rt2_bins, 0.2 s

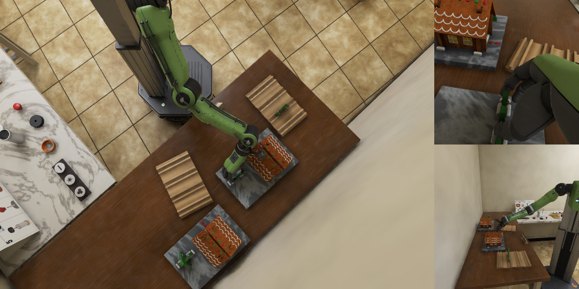R 382 -688 81, 26 -35 -90, -85 -53 -4, 39, tips 13 27 125, 26 80 125, 4 83 125, -12 84 122. Base. Camera 286 -767 1397, 0 16 -99, 100 0 0

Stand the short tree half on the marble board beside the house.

0 128 128 128 128 128 128 151 127 118 129 130 137 128 128 128 128 128 128 128 128 128 128
